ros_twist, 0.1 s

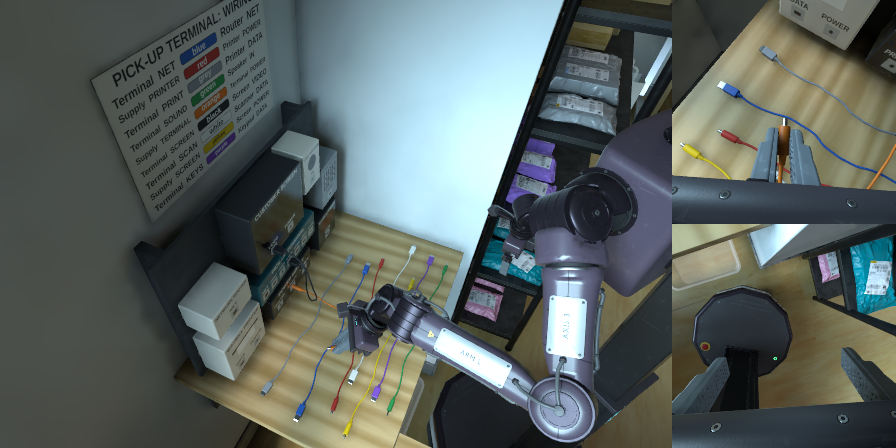R 262 -20 110, 2 -17 -99, 35 -92 16, 110. L 262 563 139, 26 49 -83, 88 -47 1, 11. Base. Camera -182 835 1110, 59 -35 -73, -51 -86 0

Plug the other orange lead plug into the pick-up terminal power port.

right_twist: {linear: {x: 0.000, y: 0.000, z: 0.000}, angular: {x: 0.00, y: 0.00, z: 0.00}}
right_gripper: {position: 0.110}
left_twist: {linear: {x: 0.074, y: -0.189, z: 0.124}, angular: {x: 0.05, y: -0.03, z: -0.39}}
left_gripper: {position: 0.000}
cmd_vel: {linear: {x: 0.000, y: 0.000}, angular: {z: 0.00}}
